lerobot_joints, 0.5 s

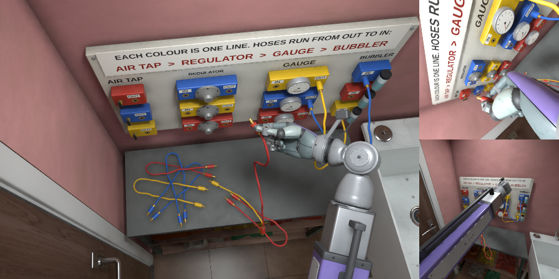R joints 28 111 74 64 -86 72, 648 -65 507, 29 95 11, 62 -10 -78, 0, tips 18 42 121, 15 65 123, 7 33 70, -8 29 65, -17 31 56. Torso joints 687. Base. Camera 327 128 1277, 38 -9 -92, -24 -97 0
{"j1.pos": 27.6, "j2.pos": 110.8, "j3.pos": 73.7, "j4.pos": 64.3, "j5.pos": -86.2, "j6.pos": 72.2, "grip.pos": 0, "thumb_x.pos": 18.4, "thumb_y.pos": 42.3, "thumb_z.pos": 121.2, "index_x.pos": 15.4, "index_y.pos": 65.5, "index_z.pos": 122.7, "middle_x.pos": 6.6, "middle_y.pos": 32.6, "middle_z.pos": 70.1, "ring_x.pos": -7.8, "ring_y.pos": 28.6, "ring_z.pos": 64.6, "little_x.pos": -16.6, "little_y.pos": 31.1, "little_z.pos": 56.4, "t1.pos": 686.5, "forward.pos": 0.0, "left.pos": 0.0, "turn_left.pos": 0.0}

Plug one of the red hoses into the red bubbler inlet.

{"j1.pos": 27.2, "j2.pos": 120.9, "j3.pos": 135.3, "j4.pos": 49.9, "j5.pos": -92.0, "j6.pos": 97.6, "grip.pos": 1, "thumb_x.pos": 21.3, "thumb_y.pos": 67.8, "thumb_z.pos": 107.4, "index_x.pos": 20.3, "index_y.pos": 37.4, "index_z.pos": 113.6, "middle_x.pos": 6.6, "middle_y.pos": 32.5, "middle_z.pos": 69.8, "ring_x.pos": -8.0, "ring_y.pos": 28.5, "ring_z.pos": 63.7, "little_x.pos": -16.0, "little_y.pos": 31.2, "little_z.pos": 57.5, "t1.pos": 686.5, "forward.pos": 0.0, "left.pos": 0.0, "turn_left.pos": 0.0}
